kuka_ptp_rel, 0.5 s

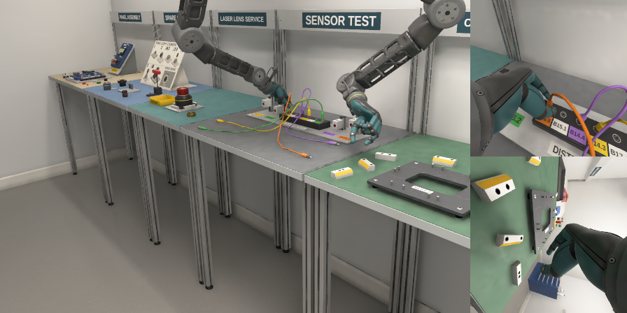R joints 32 40 -111 97 -107 92 -22, 0 -248 97, -79 17 -59, -22 -98 0, 15, tips 15 26 124, 15 68 125, 7 43 74, -10 40 66. L joints 6 28 -40 74 24 -14 57, 488 153 68, 10 -58 -81, -98 -20 2, 10, tips 15 -29 124, 15 -65 126, 6 -43 74, -10 -40 66. Torso joints 673. Base. Camera -1339 -510 539, 84 43 -34, 44 -90 -6

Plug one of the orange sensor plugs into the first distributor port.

L: PTP_REL {A1 -0.32, A2 0.19, A3 0.20, A4 -0.20, A5 -0.05, A6 1.66, A7 -0.20}
L: GRIP(0.0)
L: SET_thumb({thumb_x -0.4, thumb_y -3.8, thumb_z 0.0})
L: SET_index({index_x 1.1, index_y 7.0, index_z 0.2})
